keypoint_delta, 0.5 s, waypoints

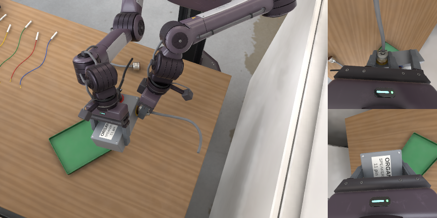R -108 890 343, 8 89 -45, -91 24 32, 90. L -13 873 425, -28 94 -17, -37 -27 -89, 30. Camera 1053, 5 90 44, 100 -5 0

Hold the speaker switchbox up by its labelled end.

R501500500489503503508498497 L506497495484491469520511538
